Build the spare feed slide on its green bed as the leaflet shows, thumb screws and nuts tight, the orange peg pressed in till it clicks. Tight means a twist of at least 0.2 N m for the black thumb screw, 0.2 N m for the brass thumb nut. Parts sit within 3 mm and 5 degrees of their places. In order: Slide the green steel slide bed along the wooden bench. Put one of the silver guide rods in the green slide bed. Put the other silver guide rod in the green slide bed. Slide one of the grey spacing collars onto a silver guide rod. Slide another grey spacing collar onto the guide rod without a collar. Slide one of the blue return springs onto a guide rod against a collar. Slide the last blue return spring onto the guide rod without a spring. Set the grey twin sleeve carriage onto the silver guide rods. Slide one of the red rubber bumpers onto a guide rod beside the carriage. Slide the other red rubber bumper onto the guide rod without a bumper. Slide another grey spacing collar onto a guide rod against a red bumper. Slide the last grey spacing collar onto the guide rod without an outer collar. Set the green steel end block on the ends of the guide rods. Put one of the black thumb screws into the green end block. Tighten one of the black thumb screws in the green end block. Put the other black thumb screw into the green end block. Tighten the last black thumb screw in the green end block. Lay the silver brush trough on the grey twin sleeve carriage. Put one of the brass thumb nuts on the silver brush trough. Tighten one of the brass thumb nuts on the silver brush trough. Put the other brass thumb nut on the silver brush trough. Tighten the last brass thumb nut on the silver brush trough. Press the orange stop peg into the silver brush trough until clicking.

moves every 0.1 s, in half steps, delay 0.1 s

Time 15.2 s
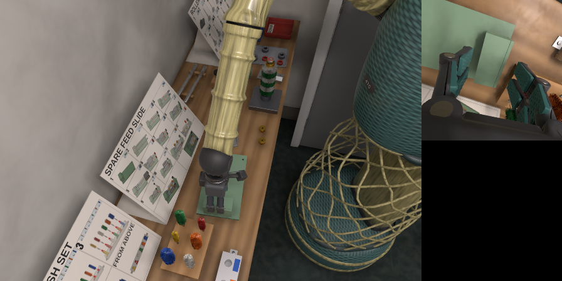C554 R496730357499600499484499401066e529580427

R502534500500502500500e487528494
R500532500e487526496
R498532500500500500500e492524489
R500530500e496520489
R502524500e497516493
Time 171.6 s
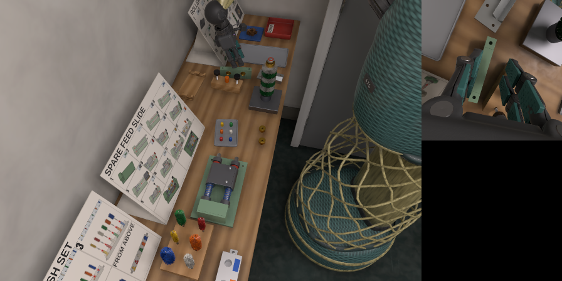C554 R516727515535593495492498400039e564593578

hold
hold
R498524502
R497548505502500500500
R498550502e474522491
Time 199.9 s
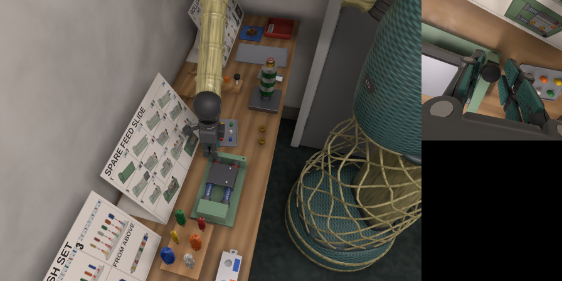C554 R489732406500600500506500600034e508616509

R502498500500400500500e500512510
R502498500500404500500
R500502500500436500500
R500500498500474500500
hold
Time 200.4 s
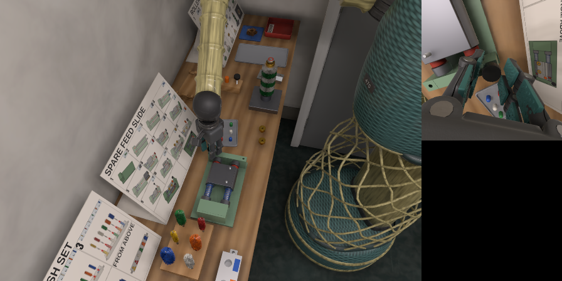C554 R489732406500600500434500576034e508618510

R500500500500500500479
hold
hold
hold
R500500500500504500500
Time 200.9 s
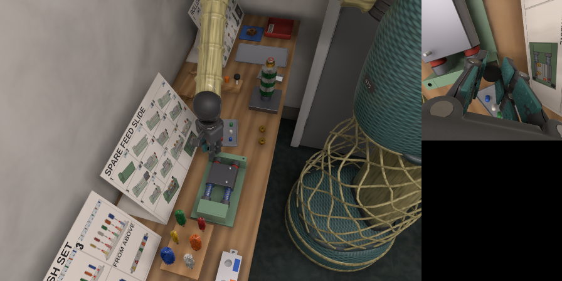C554 R489732405500600500434500575024e508618510

R500500500500536500500e501502504
R500500500500576500500
R500500500500596500500e501492496
R500500500500600500500e500496502
R500500500500600500500
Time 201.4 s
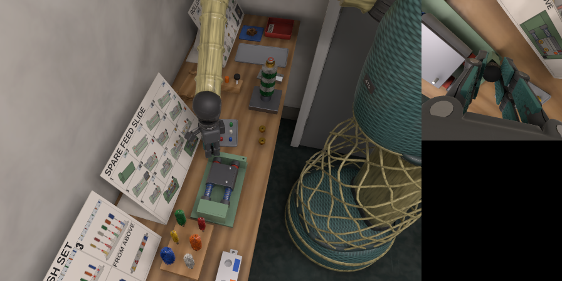C554 R489732405500600499486501599024e508617510

R500500500500600500500e501488494
R500500500500600500500e503468483
R500498502500600500500e505452471
R500498502502600500500
R500498502502600500500e503476483
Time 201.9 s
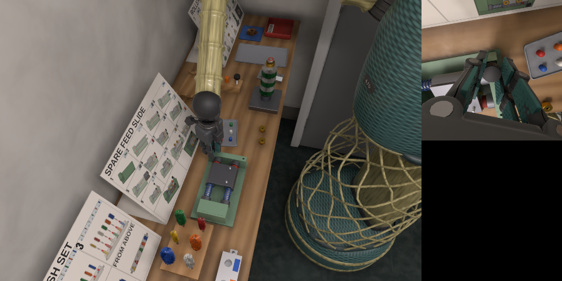C554 R489732405500600499573501568024e509610506

R500498502502600500500e502482487
R500498502502600500500e501482486
R500498502502600500500e503478483
R500498502502600500500e503480483
R500498502502600500500
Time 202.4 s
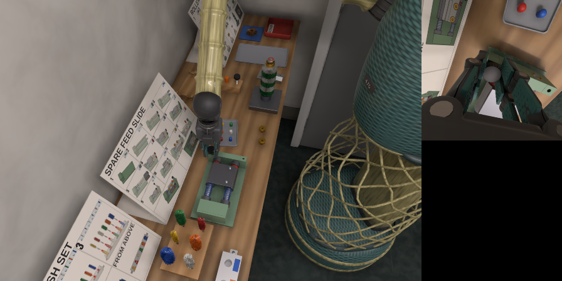C554 R489732405500600499598500479024e509605502

R500498502502602500500e503480485
R500498502502602500500
R501498504502600498500e506472478
R501498504502600498500e506474478
R500498502502602500500e506474478
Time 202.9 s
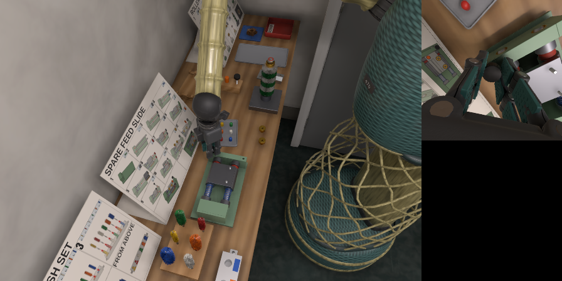C554 R489732405500600499538499407023e511598497

R500498502502604500500
R500498502502606500500e509468470
R500496502502606500500
R500496502502606500500e511464463
R500496502502604500500
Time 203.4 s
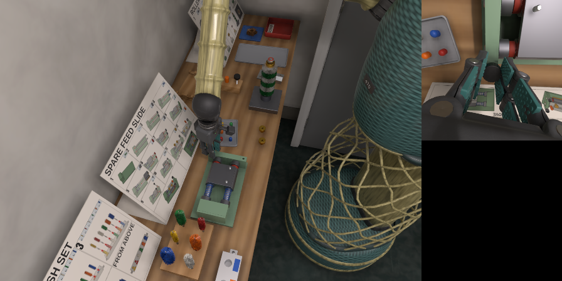C554 R489732405500600498442499419023e513590489

R500496502502604500500e514464457
R498496502502600500500
R498496502502564500500e512474467
R498496502502524500500
hold
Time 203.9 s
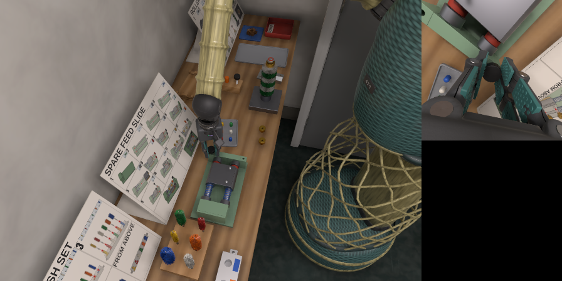C554 R489732405500600498401500484023e516582478

hold
R500500500500500500500
hold
hold
hold
R500500500500500500500
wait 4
R500500500500500500500
hold
hold
hold
R500500500500500500511
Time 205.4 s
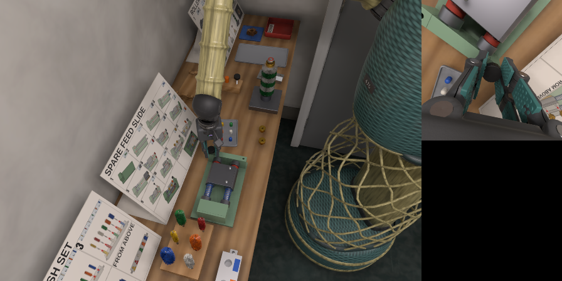C554 R489732405500600498401500486023e516582477

hold
hold
hold
R500498500502482500500
R500498500502444500500e491518526
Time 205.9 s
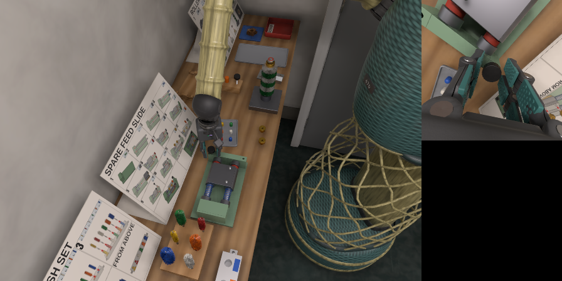C554 R489732405500600498401500486034e516582477

R500498500500416500500e488528543
R500498502500404500500e487532547
R500500502500400500500
R500500500500398500500e489532539
R502500498500396500500e489536539
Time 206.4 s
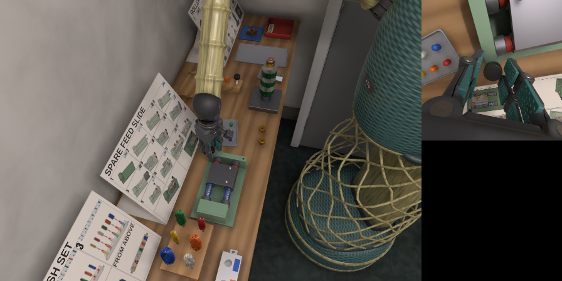C554 R489732406500600499438500422034e513589487

R500500498500398500500
R500502500500398500500e491530530
R502500498500398500500
R502500500500398500500e495528525
R502500500500396500500
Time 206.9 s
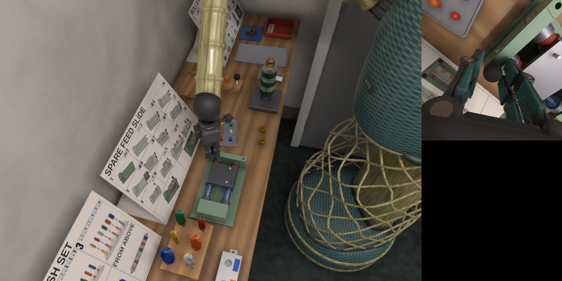C554 R489732405500600500532500405034e511597495

R500500500500396500500e494528523
R500500498500398498500
R500502500500398498500e497520515
R502500498498398500500e497522517
R502500500498398500500
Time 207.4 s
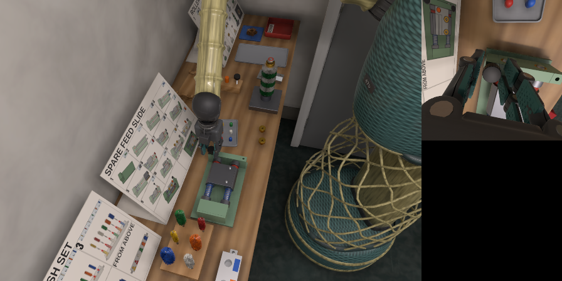C554 R489732405500600500597499475034e509604501

R500500500500398500500e498516511
R500500498500398500500e498518511
R502500498500400500500e498518511
R502500500500400500500e498516511
R500500500498402500500e498516513
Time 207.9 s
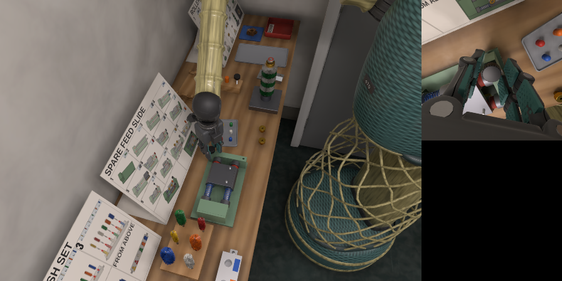C554 R489732405500600500575500566034e509609505

R500500500498402500500e499516514
R500500500500402500500
R502500500500402500500e499512506
R502500498500402500500
R500500500500404500500e499514506
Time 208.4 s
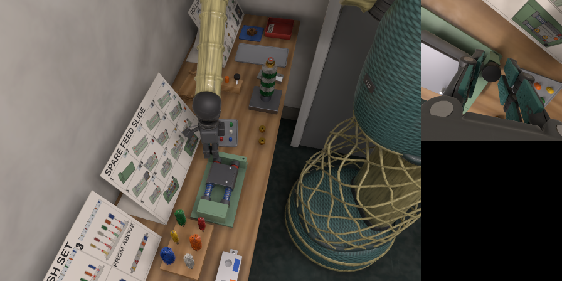C554 R489732405500600499489501599034e509613507

R498498498500434500500
R500500500500474500500
R502500500500494500500
R502500500500500500479
R500500500
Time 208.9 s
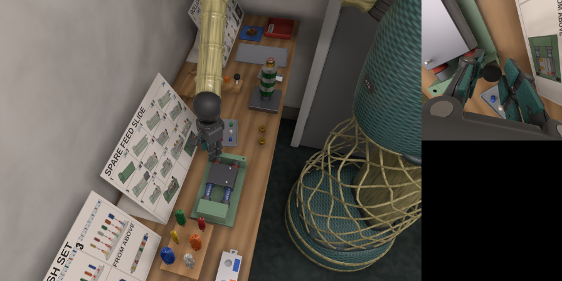C554 R489732405500600500443500582034e508614508

hold
hold
hold
R502500498500530500500e503468481
R500500500500572500500
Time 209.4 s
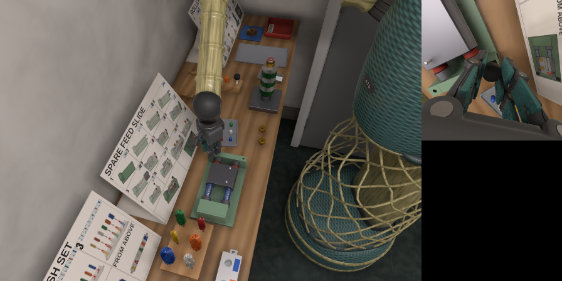C554 R489732405500600500444500583024e508614508

R500500500500594500500
R500500500500600500500
R500500500500600500500e503478481
R500500500502600500500e502484487
R500500500502600500500e502484487
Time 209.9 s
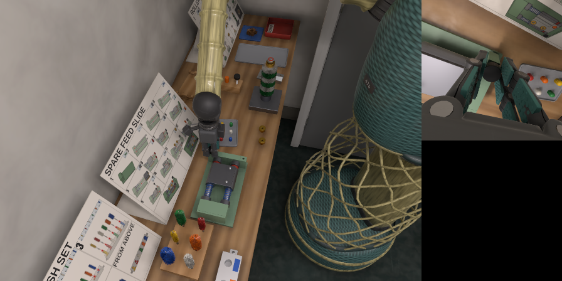C554 R489732405500600499524501597023e509605502

R500500500502600500500
R500500500502602500500e503480481
R500498502502602500500
R500498502502600500500e504478479
R500498502502600500500
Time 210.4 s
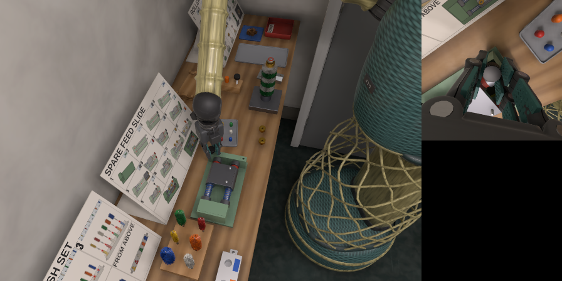C554 R489732405500600499590501544023e510600498

R500498502502600500500e507472472
R500498502502602500500
R500498502502604500500e509470470
R500498502502606498500
R500498502502606498500e511464461
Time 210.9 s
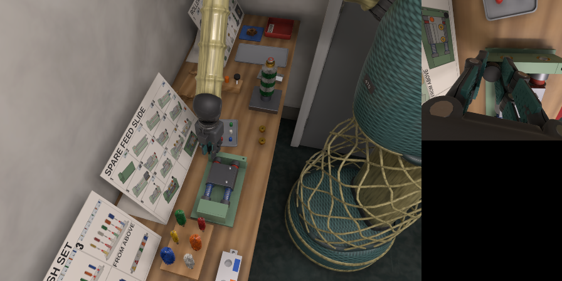C554 R489732405500600499587500450023e512592490

R500498502502606500500e513464459
R500498502502606500500
R500496502502604500500e517462452
R500496502502604500500
R500496502502606500500e521460441
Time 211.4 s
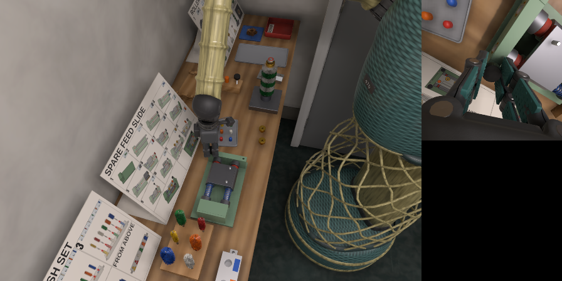C554 R489732405500600499493499400023e516583479

R500496502502606500500
R500496502502604500500e526464434
R500496502502604500500e528468434
R498494502502606500500e530470431
R498494502504596499500e527474438
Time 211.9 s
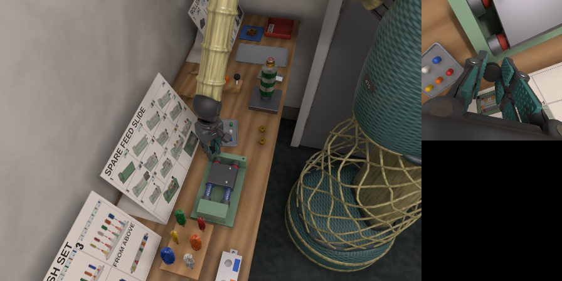C554 R489733405500600498412499453023e522573462

R498494502504556499500
hold
hold
R500500502500500500500
hold
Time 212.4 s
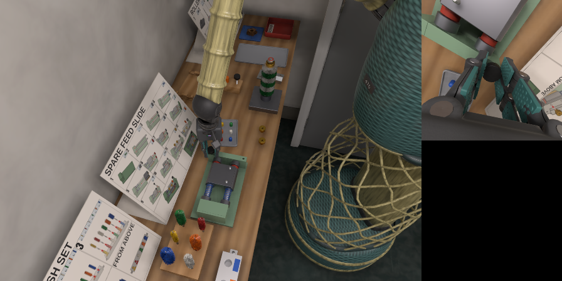C554 R490733405500600499400500497023e525570453

hold
hold
hold
R500500500500500500500
hold
hold
hold
R500500500500500500500
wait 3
R500500500500500500511
hold
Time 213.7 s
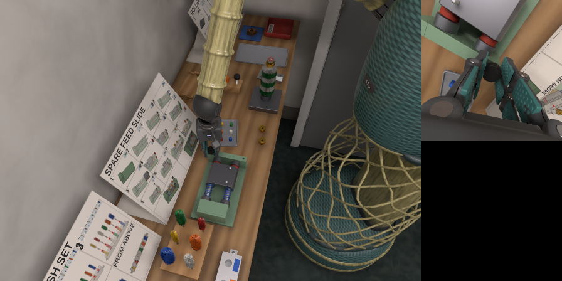C554 R490733405500600499400500498023e525570453

hold
hold
R500498500500492500500
R500498500500452500500
R500496500500414500500e478516555
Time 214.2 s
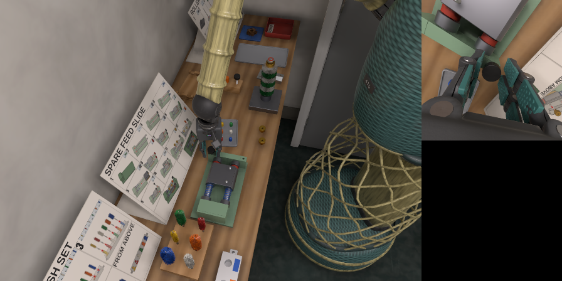C554 R490733405500600499400500490034e525570453

R500498502500400500500
R500500502500396500500e474530568
R502500500500396500500
R500500498500398500500e476536566
R500500498500398500500
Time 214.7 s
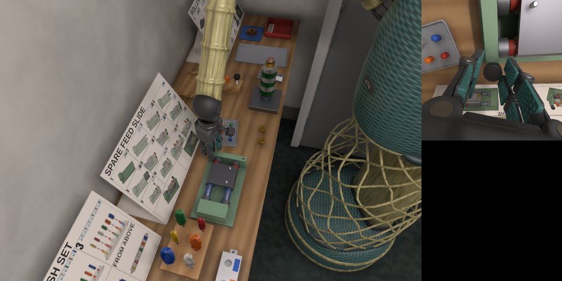C554 R489732405500600499452500412035e519577470

R500502500500398500500e478540557
R502500500500396500500
R502500500500396500500e485538548
R502502498500398498500
R500502498500398498500e487538539
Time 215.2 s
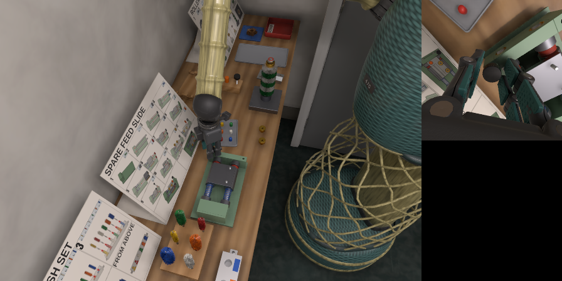C554 R490732405500600500548500412035e514587485

R500500498498396500500
R502500500498396500500e492530532
R502500500500398500500
R500500500500396500500e493530526
R500500500500396500500
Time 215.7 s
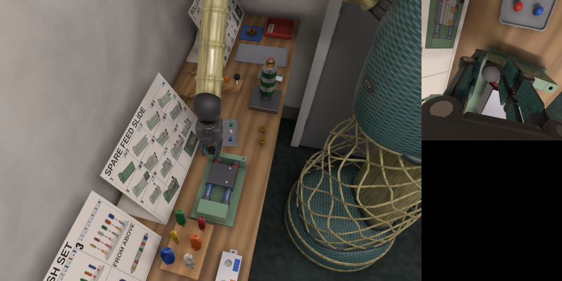C554 R489732405500600499600500493035e511596494

R502500500500398500500e495528525
R502500498500396500500
R500502498500396500500e495524519
R500500498498400500500
R502500500500402498500e497520517
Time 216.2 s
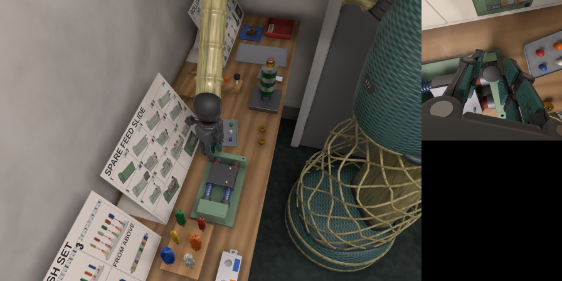C554 R489732405500600500560500580035e509603500

R500500500500402500500
R500500498498404500500e498516513
R502500500500434500500
R502500500500476500500
R500500498500496500500
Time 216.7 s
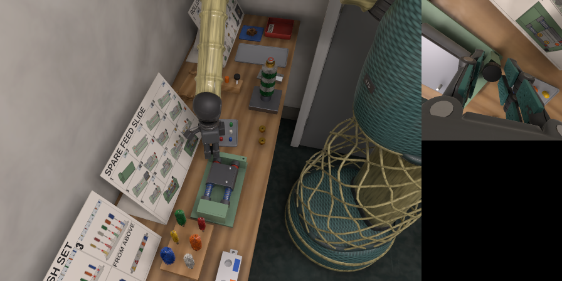C554 R489732405500600499488501599034e509608503

R500500500500500500479
hold
hold
hold
R502500498500504500500
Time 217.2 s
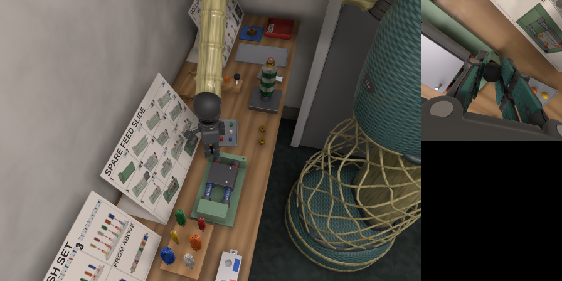C554 R489732405500600499488501599024e509608503

R502500498500536500500e500500500
R502498498500576500500
R502498500500596500500e502486489
R502498500500600500500
R502498500500600500500e503480483
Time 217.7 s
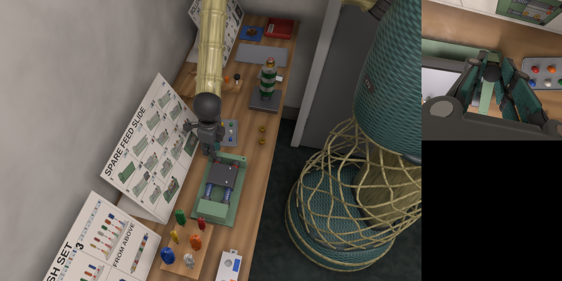C554 R489732405500600499544501590024e509606502

R502498500500600500500
R502498500500600500500e505478481
R502498500502600500500e505478481
R502498500502600500500e504478479
R502498500502600500500
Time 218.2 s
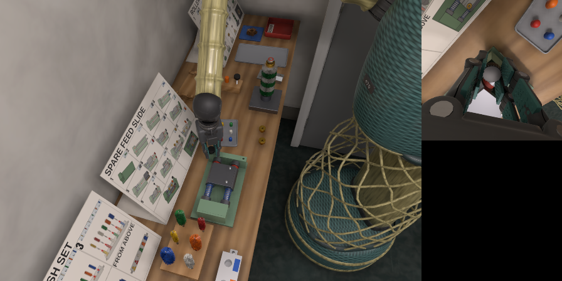C554 R489733405500600499599500515024e510600497

R502498500500602500500e506474477
R502498500500604500500
R502498502500604500500e509470470
R502498502502606500500
R502498502502606500500e511466461
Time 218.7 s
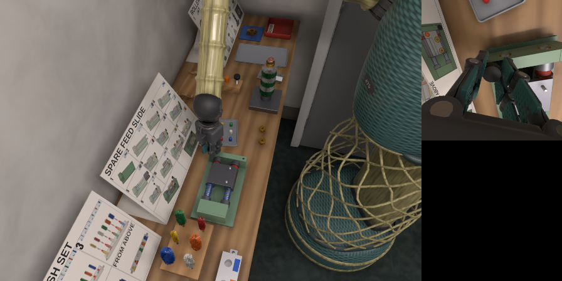C554 R489733405500600499567499426023e512592490

R502496500500606500500
R502496502500606500500e516462454
R502496502502606500500
R500496502502604500500e519462448
R500496500502604500500
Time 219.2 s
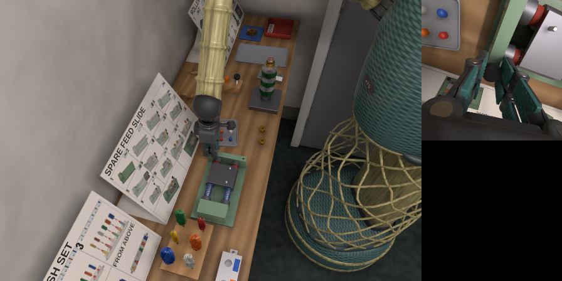C554 R489733405500600499472499404023e516582478

R500496500502606500500e523464439
R500496500502606500500
R500494500502606500500
R500494500502606500500e528470434
R500494500502604500500
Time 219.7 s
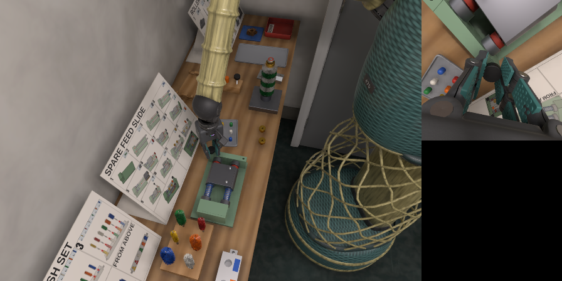C554 R490733405500600499403500474023e522573460

R498494500502604500500e529478438
R498494500502588500500
R498494500500546500500
R498494500500512502500
hold
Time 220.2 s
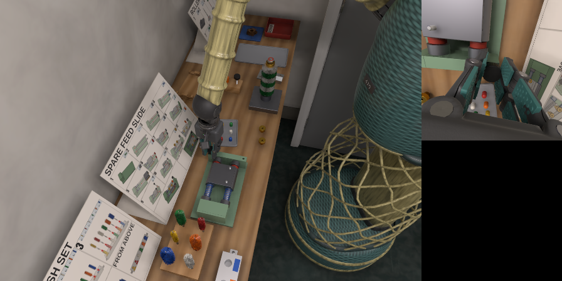C554 R490733405500600499410501543023e528569447

hold
R500500500500500500500
hold
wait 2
R500500500500498500511
hold
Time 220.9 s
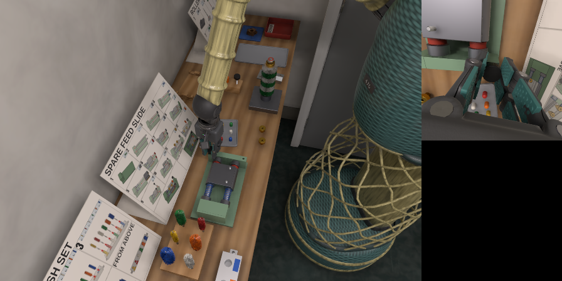C554 R490733405500600499410501544023e528569446

hold
hold
R502498500500490500500
R500496500500452500500
R498496502500414500500e479510553
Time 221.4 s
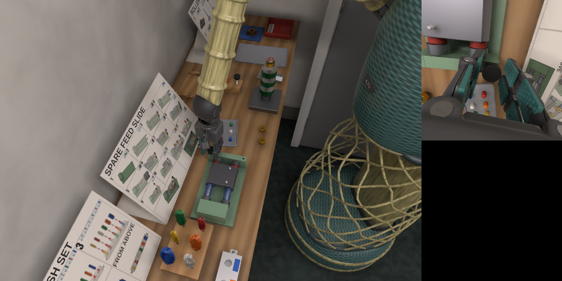C554 R490733405500600499409501540034e528569447

R498498502500400500500e474518566
R500500500500398500500
R502500498500398500500e472526566
R502500498500398500500
R500502500500398500500e474534566
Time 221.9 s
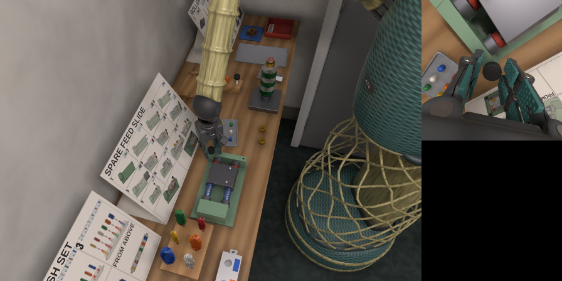C554 R490732405500600500412500452034e521574463

R500500500500398500500
R500500500500398498500e479536561
R502500500500398498500e479540559
R502502500498398500500
R500502500498398500500e486536545
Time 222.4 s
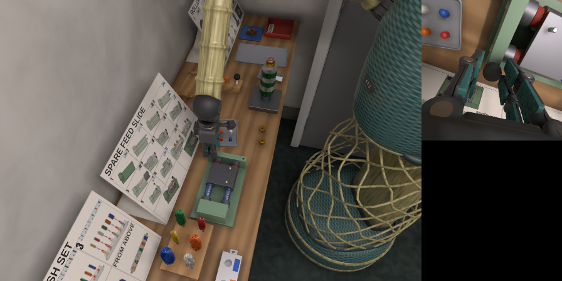C554 R489732405500600500483500402034e515584480

R502500498500398500500e486540545
R502500498500398500500
R502500500500398500500e490532532
R500500500500396500500
R500500500500396500500e491530530
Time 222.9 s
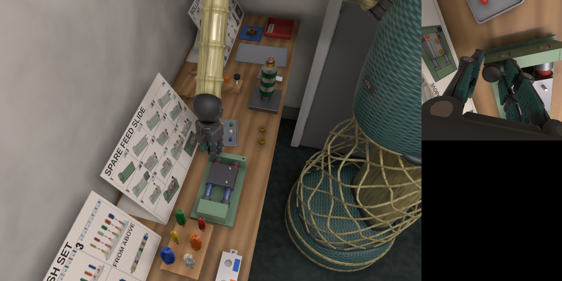C554 R490732405500600499579500439034e512593491

R502500498500398500500
R502502500500398500500e494528523
R500500498500398500500
R500500500500398500500e495524519
R500500500498398498500
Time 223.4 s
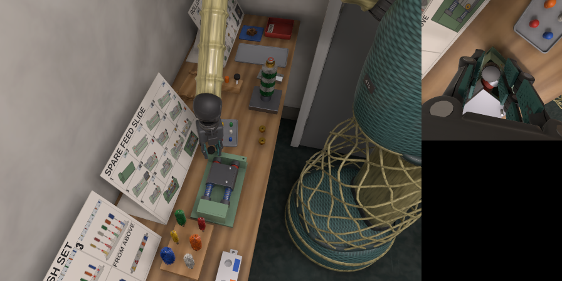C554 R489732405500600500594500533034e510601498

R500500500500398500500e496526521
R502500498500398500500
R502502500500396500500e497522515
R500500498498396500500
R502500500500400500500e498516511
